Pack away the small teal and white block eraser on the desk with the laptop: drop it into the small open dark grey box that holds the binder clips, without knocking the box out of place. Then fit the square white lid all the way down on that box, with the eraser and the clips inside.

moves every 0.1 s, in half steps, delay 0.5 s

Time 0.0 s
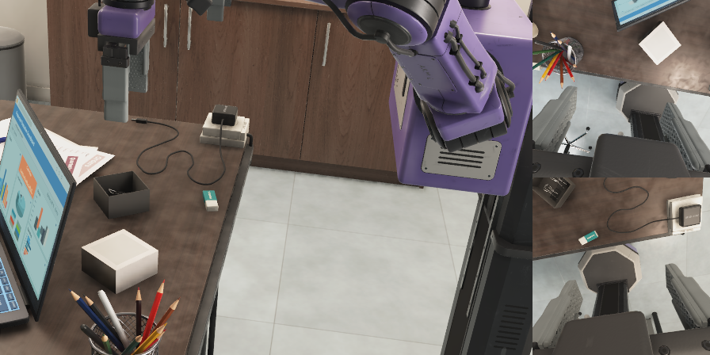C527 R486602604500600500510500599094e551547657 L461602488500600500510500599094e535548449

hold
L504506507500504500500
L506516519500508500494
L512532540500516500500
L518546562500526500485
L526560580500534500500
L530570590500538500500e469514516
L531574596500540500500e463516521
L531576598502542500500e458518527
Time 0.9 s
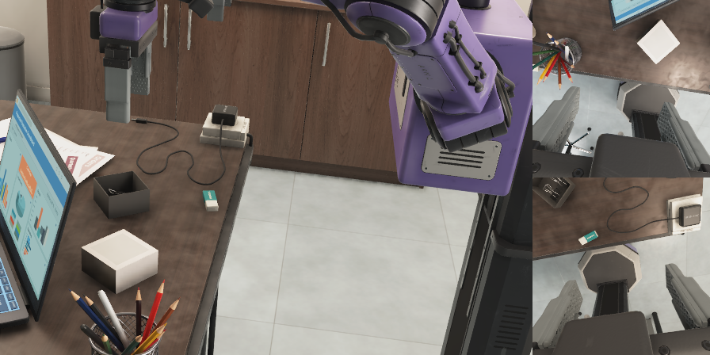C527 R486602604500600500510500599094e551547657 L462604491500600500515500599088e534549449

L531576598502542500500e456516535
L532576600502542500486e453516542
L532576600502542500500e452518548
L532576600502542502500e452522554
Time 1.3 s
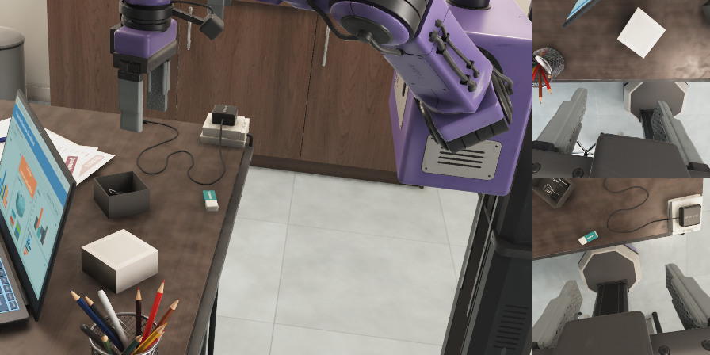C527 R486602604500600500510500599094e551547657 L466616506500600499536501593073e529550452

L531576598502542502500e451524561
L531576598502542502500e452528565
L530576598502542500500e451532571
L530576600500542500485e454538576
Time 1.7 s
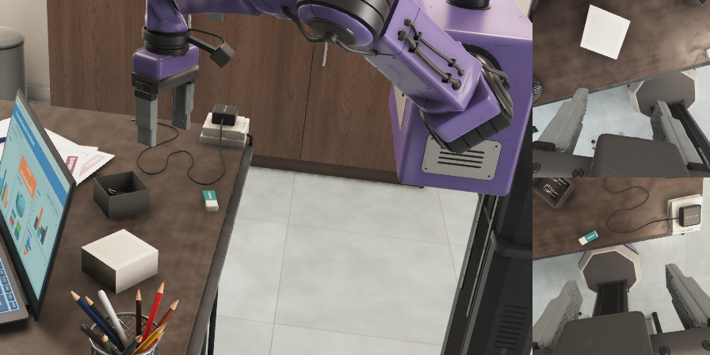C527 R486602604500600500510500599094e551547657 L471628521501600499555500583059e523552457

L530576600500542500500e457542580
L532578600502542502500e461548583
L531576598502542502500e468550584
L531576598502540502500e472556587
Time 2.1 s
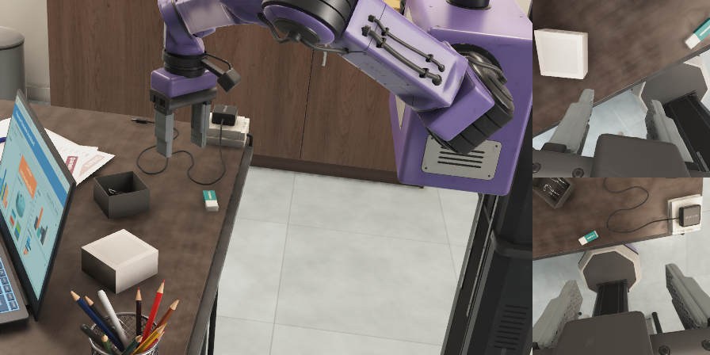C527 R486602604500600500510500599094e551547657 L477643541500600500577500564059e512558471

L528570592502538500500
L524564583502534500500
L519550566502528502500
L514538550502522502500
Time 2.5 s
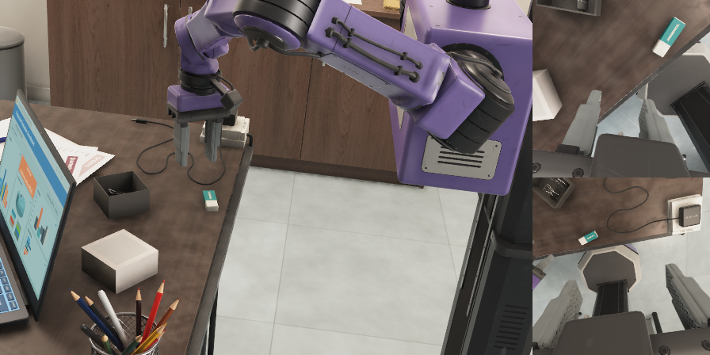C527 R486602604500600500510500599094e551547657 L482656558500600499591500542044e505565486

L508522531
L505510513500506502500
L501502504
hold
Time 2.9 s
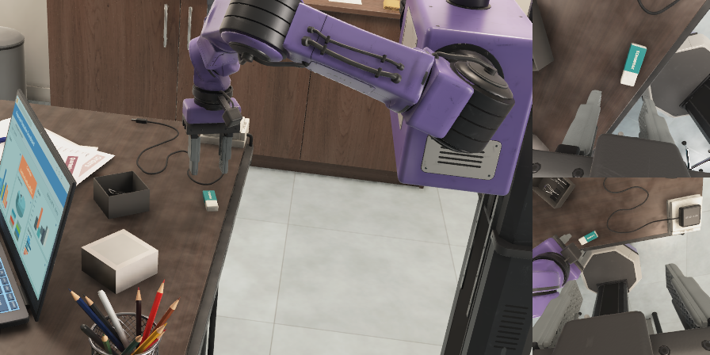C527 R485602604500600500510500599094e551547657 L487667571501600500597499524044e503573497

hold
hold
L500502500
L500514500
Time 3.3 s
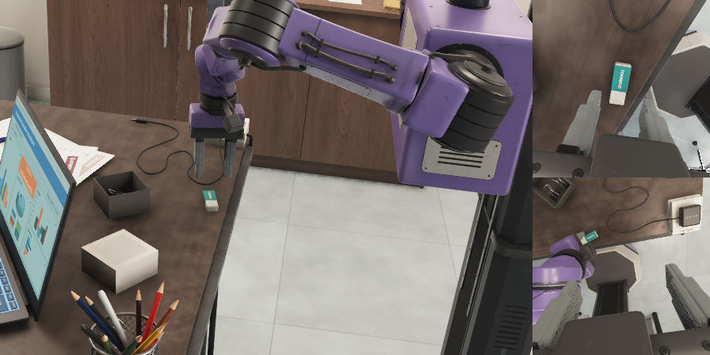C527 R486602604500600500510500599094e551547657 L488671577500600500599500516044e502577503

L500530500500498500500e495524505
L498546500
L498554500500496500500
L498552498
L500544498
L500534500
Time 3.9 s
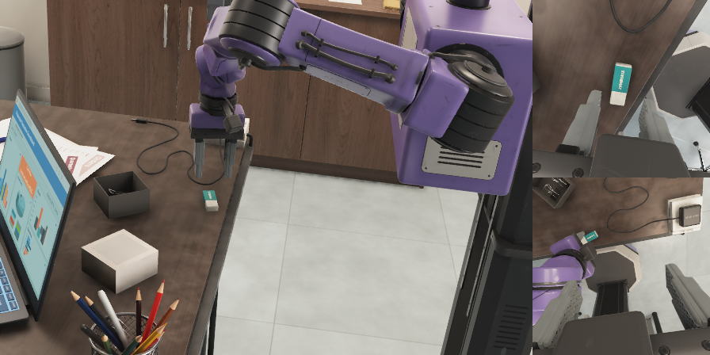C527 R486602604500600500510500599094e551547657 L488671577500600500599500516044e502577504

L500528500
L500518500
hold
hold
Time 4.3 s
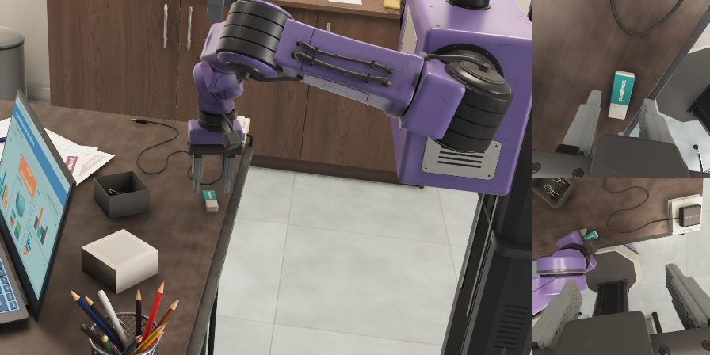C527 R485602604500600500510500599094e551547657 L488680577500600500598500518044e501583506

L500500500500500500495
hold
hold
L500500500500500500495
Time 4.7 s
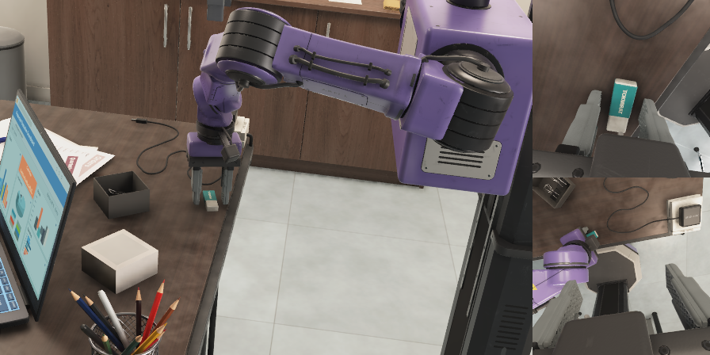C527 R486602604500600500510500599094e551547657 L488686577500600500598500518044e501586507

hold
L502500500500500500495
hold
L500500500500500500495
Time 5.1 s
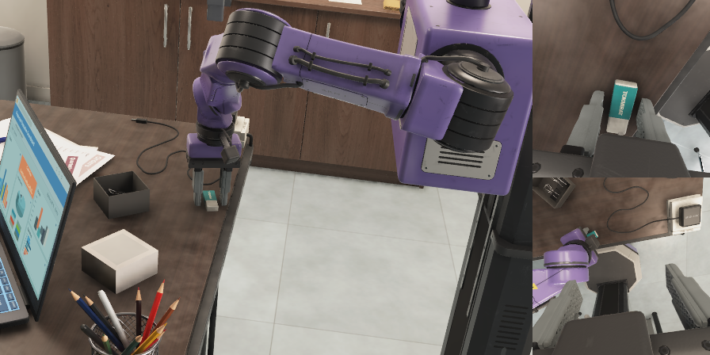C527 R486602604500600500510500599094e551547657 L488686577500600500598500518039e501586507

hold
L500498500500500500495
hold
L500498500500500500495
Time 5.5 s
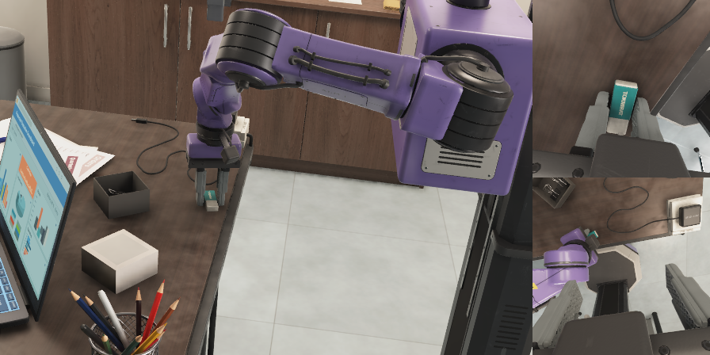C527 R486602604500600500510500599094e551547657 L488686577500600500598500518029e501586507

L500500500
hold
hold
hold
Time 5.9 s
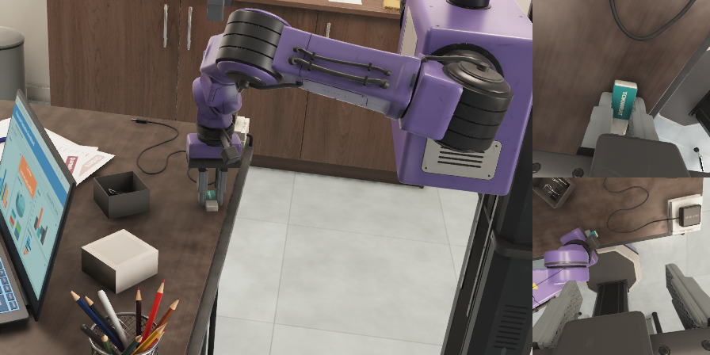C527 R486602604500600500510500599094e551547657 L488686577500600500598500518021e501586507

L500484500
L500466500e500484488
L500436500e502464481
L495416497500498500500e504456477
L466418492500492500500
L432436487500484498500
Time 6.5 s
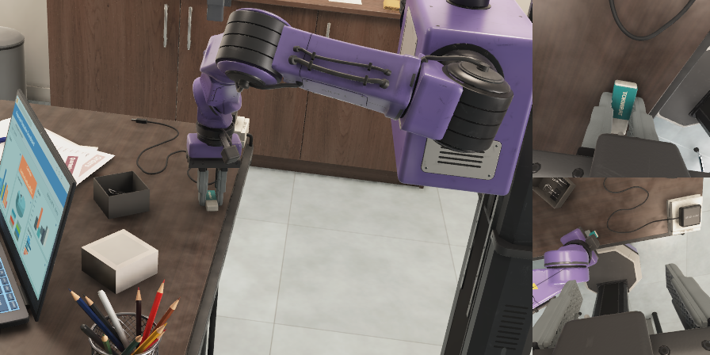C527 R486602604500600500510500599094e551547657 L488686577500600500598500518021e501585507

L401466483500476498500
L386486478500472500500e495522497
L379498477500470500500e495534507
L379500477500472502500e495540517
